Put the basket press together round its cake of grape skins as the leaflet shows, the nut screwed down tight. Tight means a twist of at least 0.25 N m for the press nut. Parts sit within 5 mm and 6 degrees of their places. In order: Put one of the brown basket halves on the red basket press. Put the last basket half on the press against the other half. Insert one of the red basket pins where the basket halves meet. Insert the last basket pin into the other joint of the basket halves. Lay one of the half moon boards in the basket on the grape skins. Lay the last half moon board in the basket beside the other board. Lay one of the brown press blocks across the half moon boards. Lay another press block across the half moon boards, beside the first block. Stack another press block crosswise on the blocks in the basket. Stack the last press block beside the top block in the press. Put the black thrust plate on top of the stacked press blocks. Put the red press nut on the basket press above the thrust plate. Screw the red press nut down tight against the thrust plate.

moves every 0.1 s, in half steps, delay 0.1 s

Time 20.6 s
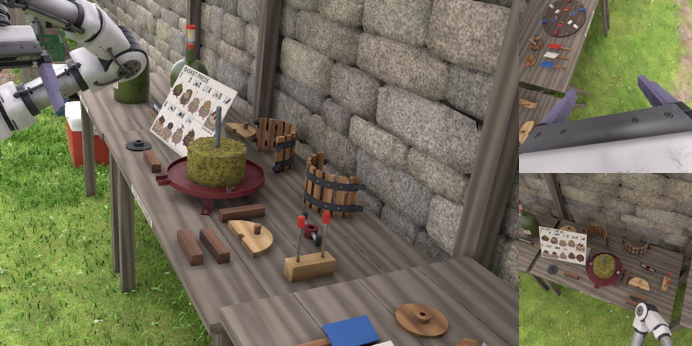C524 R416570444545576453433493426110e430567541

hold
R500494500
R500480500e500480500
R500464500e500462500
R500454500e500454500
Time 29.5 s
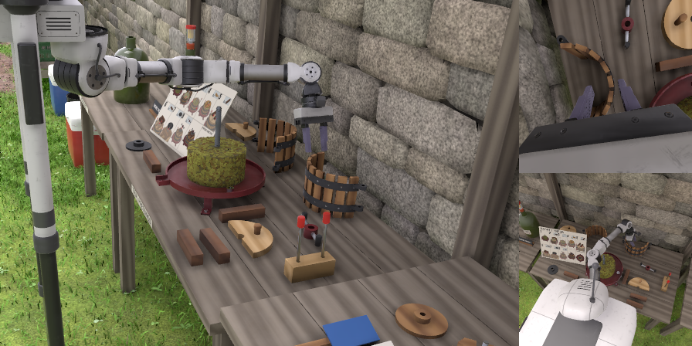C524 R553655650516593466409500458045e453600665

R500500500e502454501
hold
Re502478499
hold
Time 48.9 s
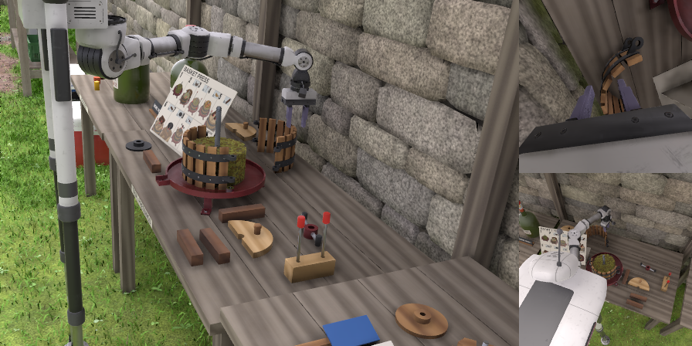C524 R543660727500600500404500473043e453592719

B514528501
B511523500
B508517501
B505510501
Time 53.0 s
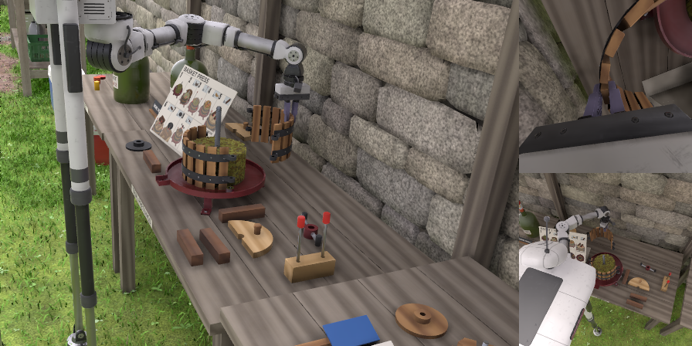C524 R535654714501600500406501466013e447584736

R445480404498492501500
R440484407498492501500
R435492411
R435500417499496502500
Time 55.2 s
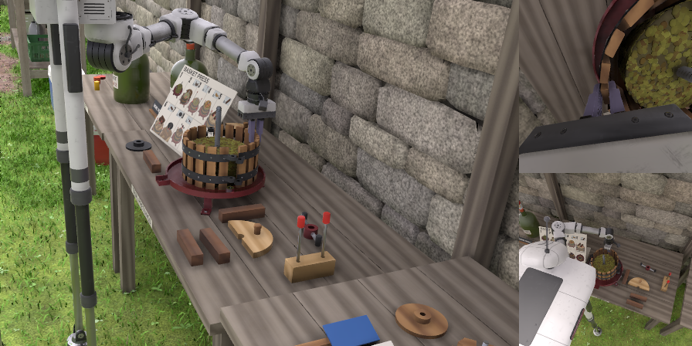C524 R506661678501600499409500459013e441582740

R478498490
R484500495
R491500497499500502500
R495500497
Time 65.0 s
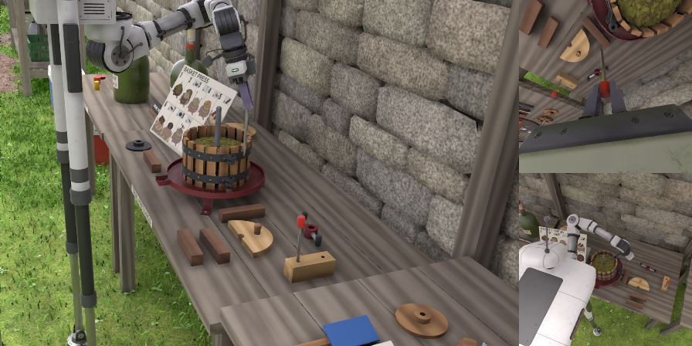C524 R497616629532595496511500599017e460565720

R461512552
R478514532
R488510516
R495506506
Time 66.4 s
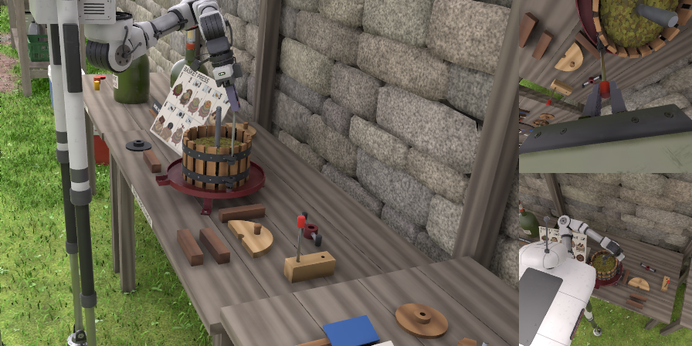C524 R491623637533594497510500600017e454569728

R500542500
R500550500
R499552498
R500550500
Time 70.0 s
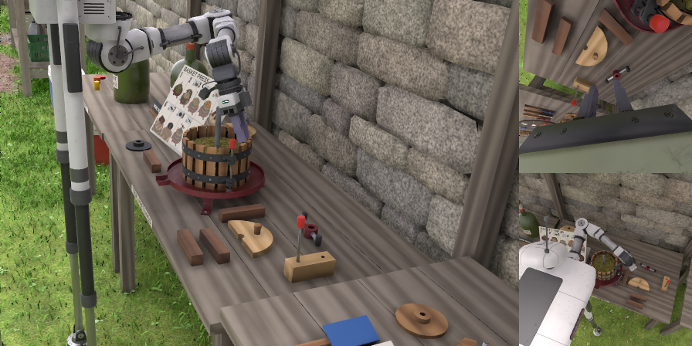C524 R501636604533593483531506595033e476578702

R551528407508520498500
R552530409506518500500
R552530409504516501500
R552530409502512499500
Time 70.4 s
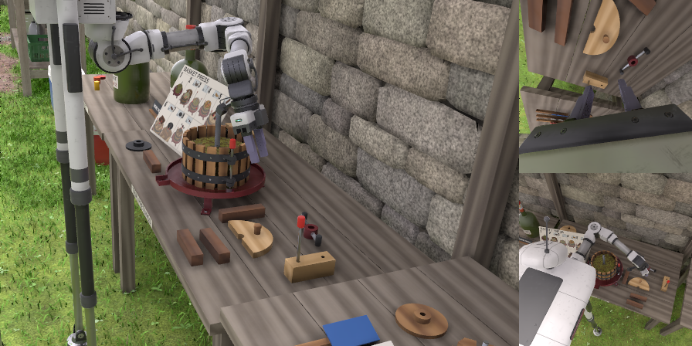C524 R512641585531594483544501590046e484580682

R553530408501508498500e519530406
R553530408
R552532411
R549530416
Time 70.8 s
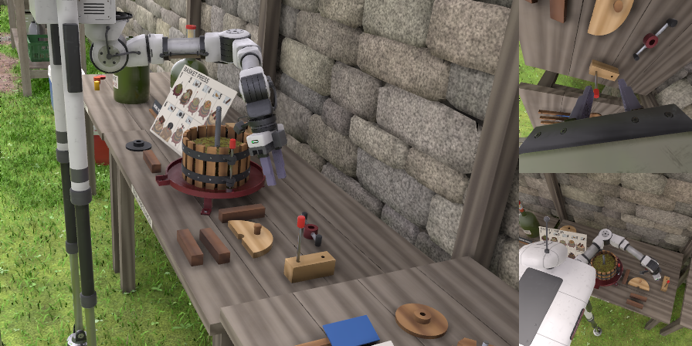C524 R522647565531594483549500587046e487586661

R540524433
R531518451
R520512471
R511508482
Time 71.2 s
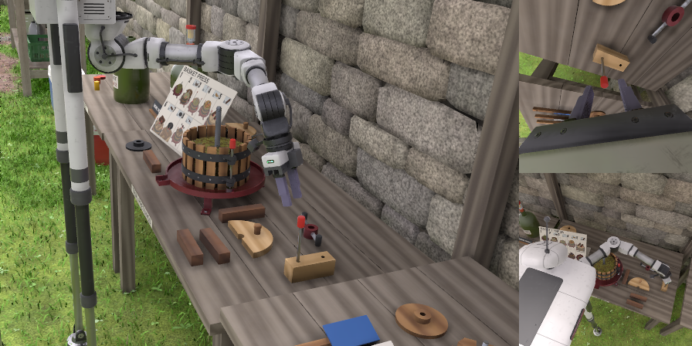C524 R530652552531593483549500587046e487590648

hold
hold
hold
R511518496
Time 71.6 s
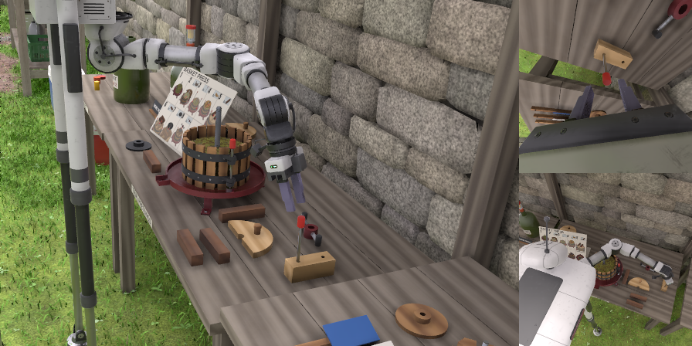C524 R531653550531593483549500587046e487590647

R520536492
R522548489
R517544488
R513534494
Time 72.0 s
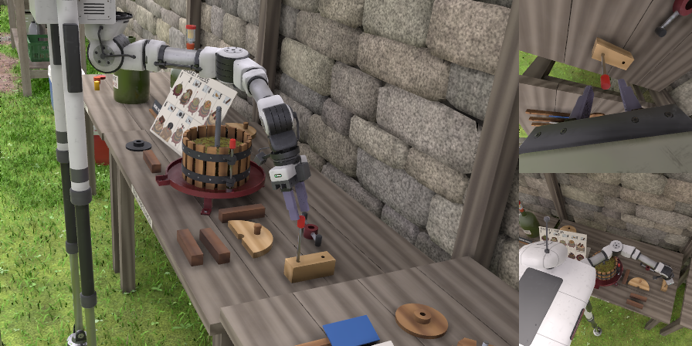C524 R535660549532593483549500587046e486595643

R507522496
R504510499
hold
hold
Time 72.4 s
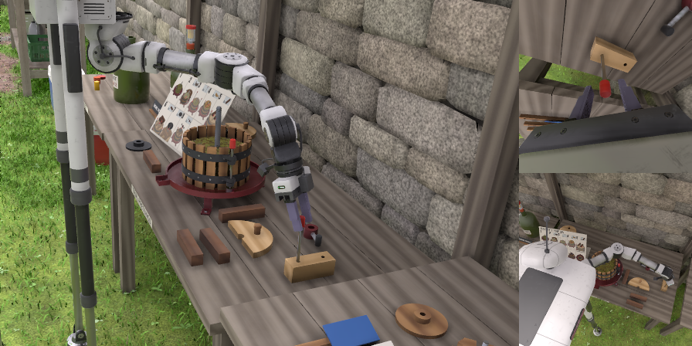C524 R536664548532593483549500587046e486596642

R500500500500500500460
R500500500500500500460
R500500500500500500460
hold
R500500500500500500460
R500500500500500500472
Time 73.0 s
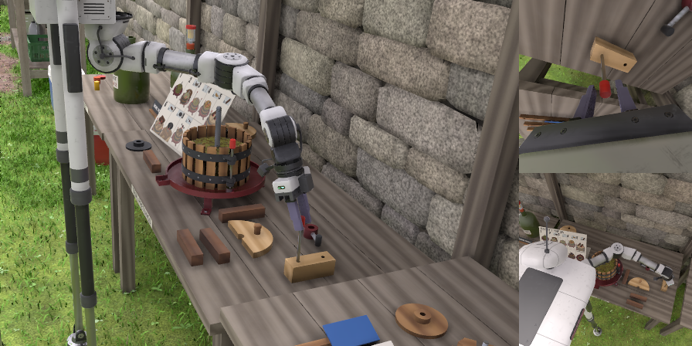C524 R536664548532593483549500587021e486596642

hold
hold
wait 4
R500482500
R500464500
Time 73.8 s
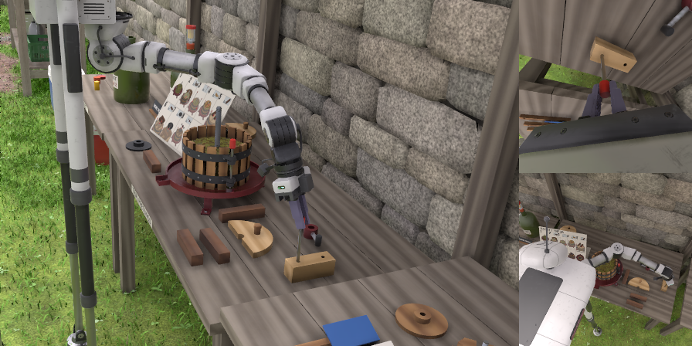C524 R536663548532593483549500587017e486596642

R500450500
R500448500
R499448502
R496448507501498502500
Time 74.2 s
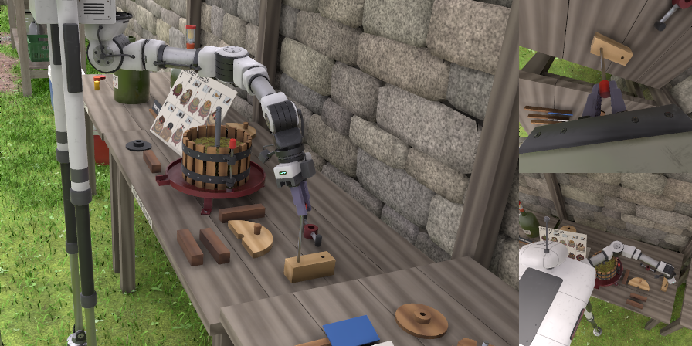C524 R536652548532593483549500587017e486590643

R491444524501490502500
R482440545500482500500
R473436575500470500500e505462572
R465434598500456500500
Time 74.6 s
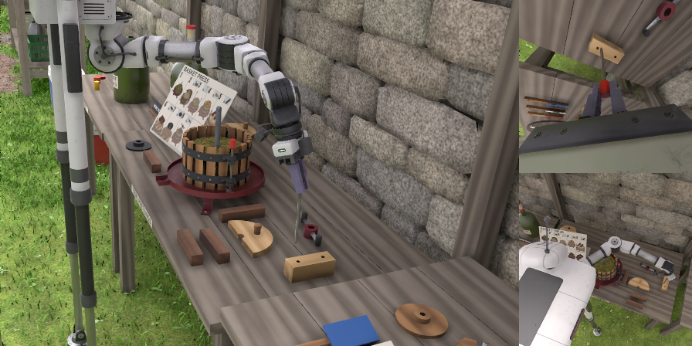C524 R532640557533593487537500593017e487583652

R461438612501446502500
R459446619501438502500
R458454624501432502500
R458458628502426501500
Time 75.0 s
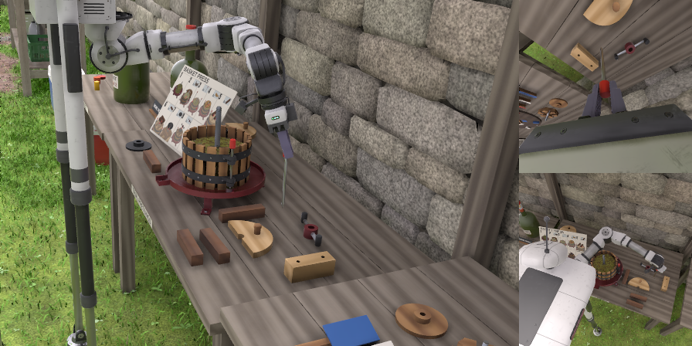C524 R524628582536593501494501600017e485572670

R456460629501420504500
R454462629501416502500
R452466630501414502500
R451466628501412502500
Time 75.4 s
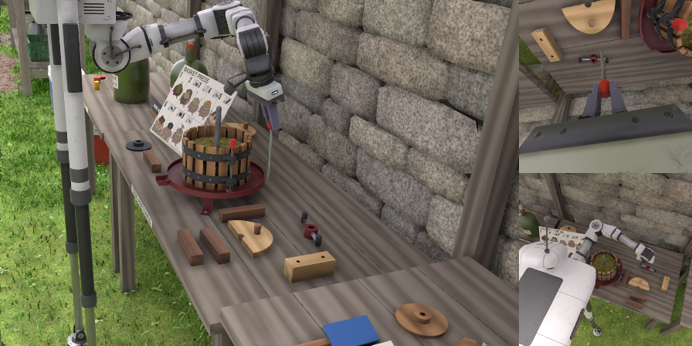C524 R515621605530594518446501584017e481566682

R449468628501412502500e463478576
R447470627501412502500
R444472626501410502500
R441472623500412500500
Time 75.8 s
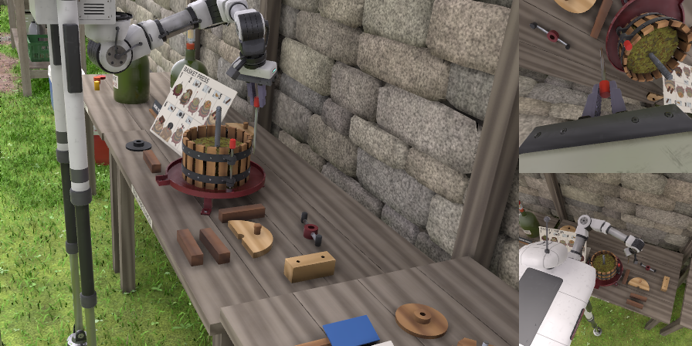C524 R503614635510594532404501528017e470559703

R439476621500414500500
R438478619498416501500
R436482618498420501500
R433486617501426502500
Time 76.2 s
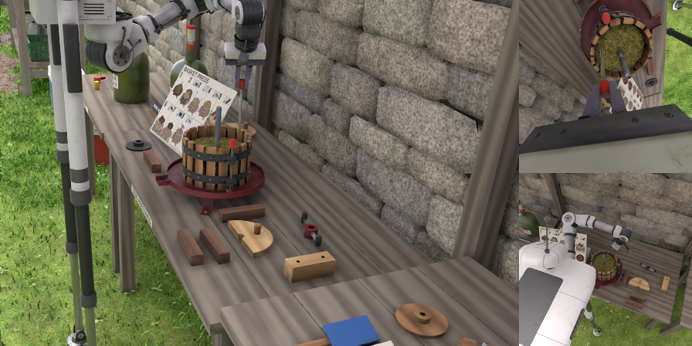C524 R490609660491595531405501469017e452555722

R428494614501432502500
R427502608500436500500
R426516598500444500500
R430528586500456500500
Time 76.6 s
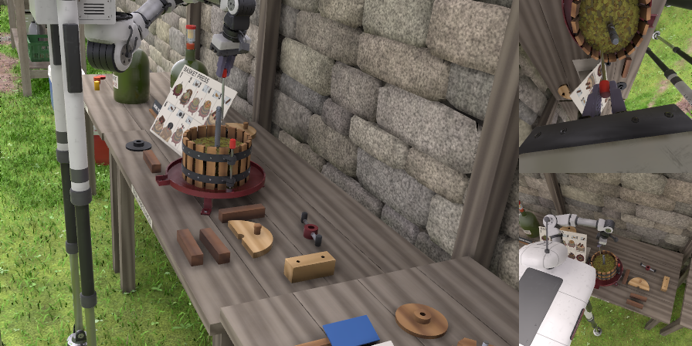C524 R475610683478595524429501430017e427555737

R444536561500470500500
R459534538500482500500
R476526518500490500500
R486518509
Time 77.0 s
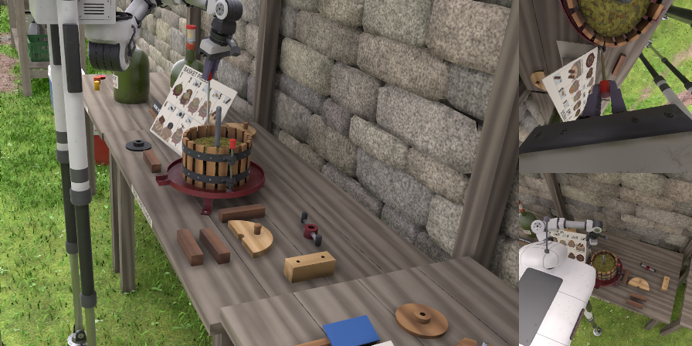C524 R465616693475595520441501419017e414558743

R493512504
R495508504
R496504501
R498502501
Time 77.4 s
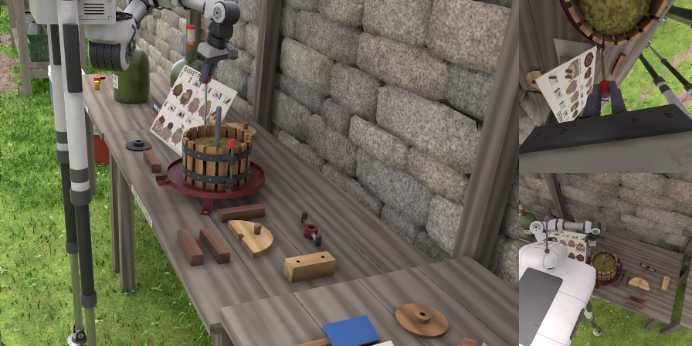C524 R464618694475595520441501419017e412559744

hold
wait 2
R499504502501502502500
R498512507
R499520504
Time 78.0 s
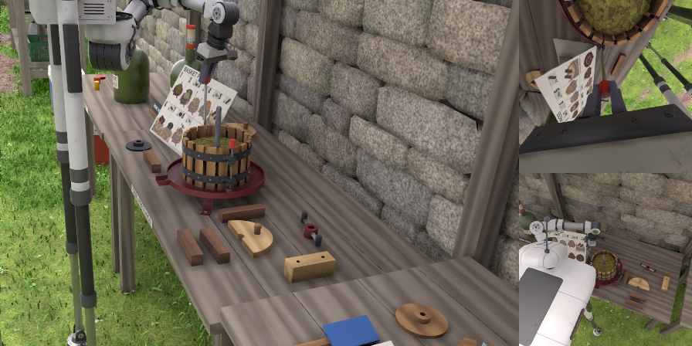C524 R464619694474595520441501419017e412560744

R499526502
R500530500
R500534500
R499542498
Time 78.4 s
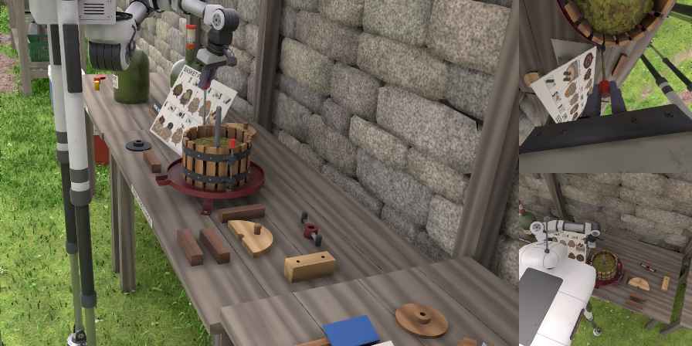C524 R464625695474594520441501420017e413563745

R500550500
R500554500
R500552500
R501546498
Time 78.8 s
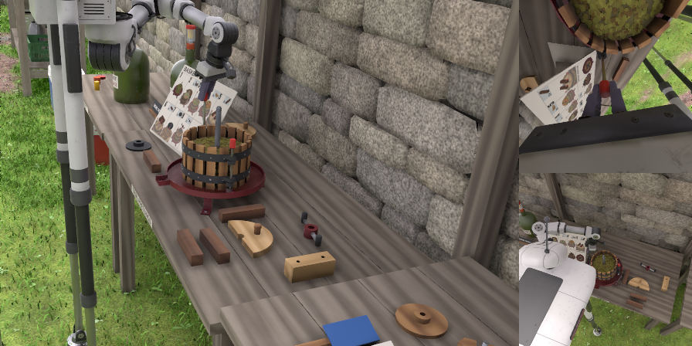C524 R464636695474594520441501419017e415568746

R501540498
R499538498
R500536500
R500532500
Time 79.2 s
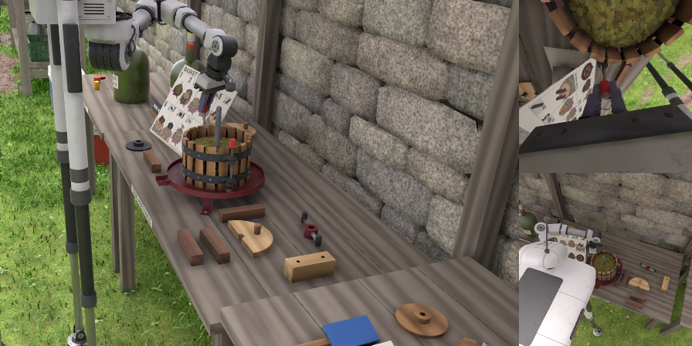C524 R464645695474594521441501420017e418572747

R500528500
R501520498
R501512498
hold
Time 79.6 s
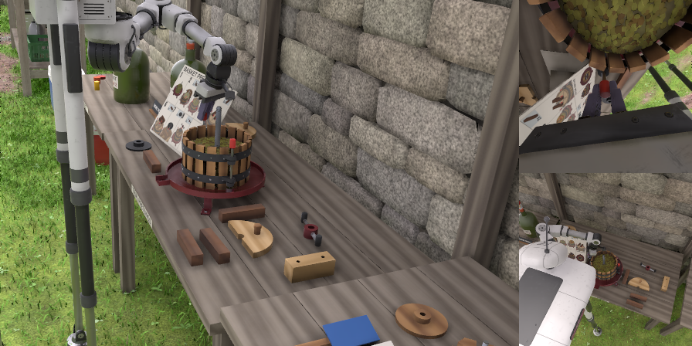C524 R464650695474594521441501420017e419574747

R500500500
hold
hold
R500500500500500500512
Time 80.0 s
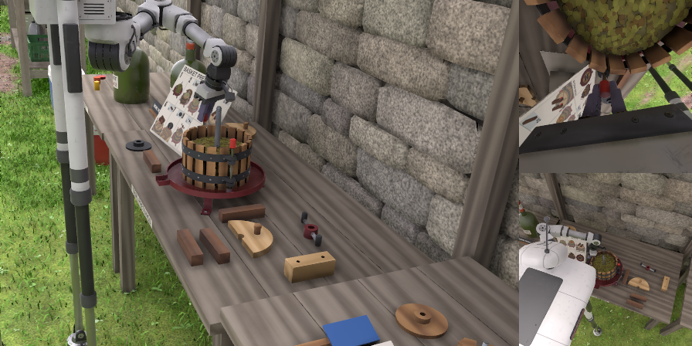C524 R464650695474594521441501420017e419574747

hold
R500498500
hold
hold
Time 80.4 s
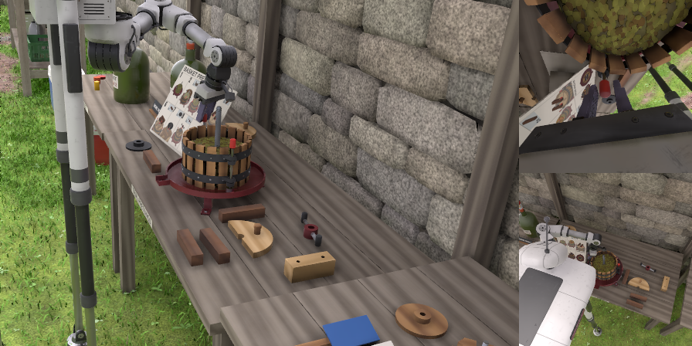C524 R464650695474594521441501420029e419574747

hold
hold
R505482496
R512462492498502501500e505490496
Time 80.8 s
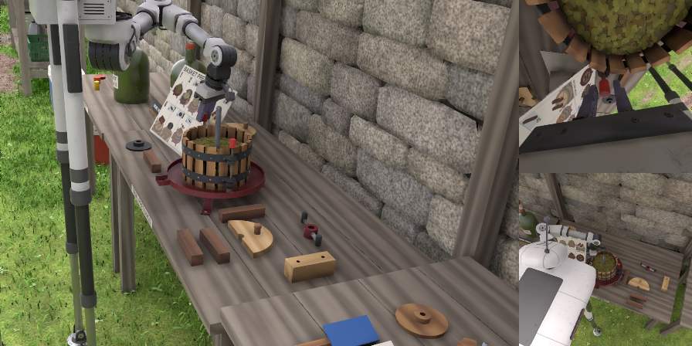C524 R464649694474594520441501420029e419573747

R520448492498504501500
R531448499497508497500
R557456516491526490500
R580470530485544479500
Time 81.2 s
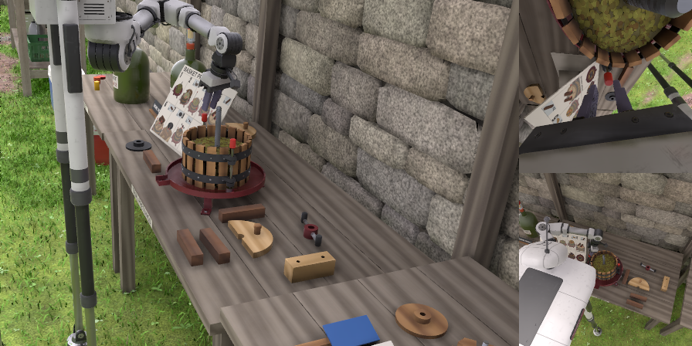C524 R472638695479596519433500425029e419571746

R588488540488554466500
R582502544493558456500
R577510545501564456500
R572514549507566462503
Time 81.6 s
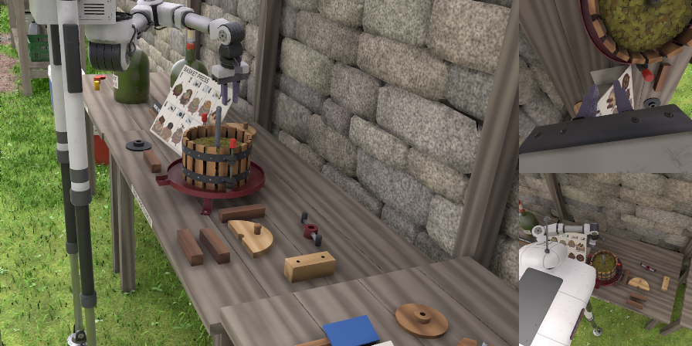C524 R489638704513598516411518459029e410578749

R565522555512568484500
R559530561513570509510
R550534560506568527500
R542536560497566539518
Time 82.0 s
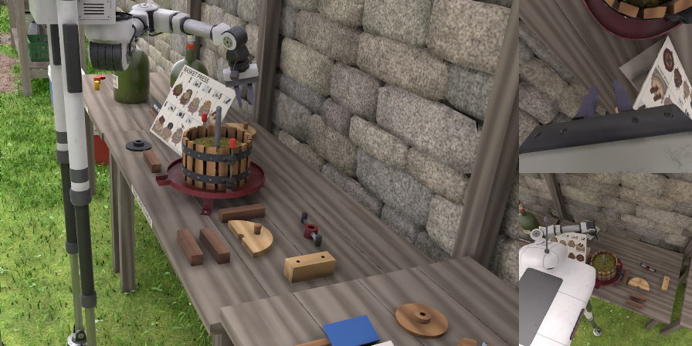C524 R502643716518598513402517507039e410582750

R540544567490566536500
R542552577486564529503
R544560589488548516500
R543568598493530504500
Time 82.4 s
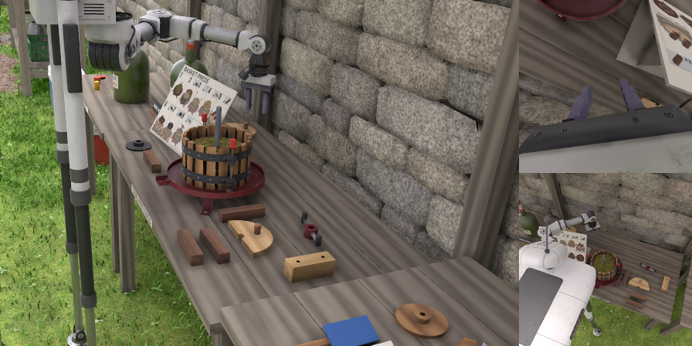C524 R510654732500600501412499548051e422588748

R537574601498514499500
R531578601
R522578594
R517574583
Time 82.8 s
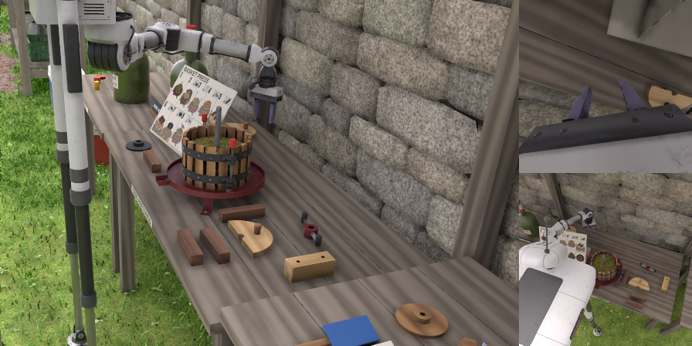C524 R517670753499600499415500553051e428598746

R509558562
R505540542
R501524525
R502514514
